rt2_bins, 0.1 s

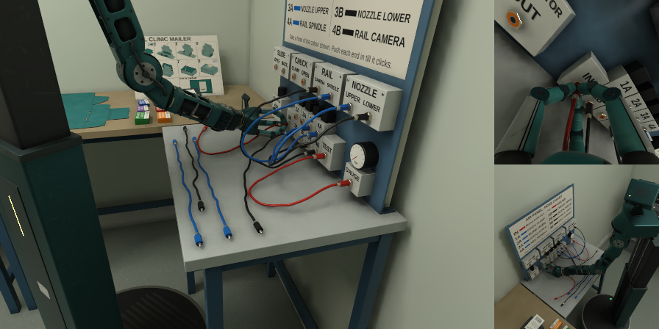R 565 -198 63, 76 -62 -18, -54 -77 34, 6, tips 0 -11 152, 9 5 151, -11 6 152. Base. Camera -360 -696 444, 73 50 -46, 57 -82 2

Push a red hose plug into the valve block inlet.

0 129 127 128 128 128 128 187 128 128 128 128 128 128 128 128 128 128 128 128
